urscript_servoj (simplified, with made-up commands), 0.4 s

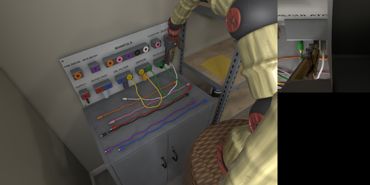R joints 14 51 21 58 7 40 -29, 805 -170 150, 17 3 -98, 18 -98 0, 23. Torso joints 464. Base. Camera -45 309 781, 71 -19 -68, -36 -93 -11
servoj([0.2426, 0.8928, 0.3655, 1.0180, 0.1142, 0.7002, -0.5063])
rq_move(210)
set_torso([0.464])
set_base([0.000, 0.000, 0.0000])

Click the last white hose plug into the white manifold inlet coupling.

servoj([0.2452, 0.8638, 0.3688, 1.0391, 0.1136, 0.7060, -0.5074])
set_base([0.000, 0.000, 0.0001])
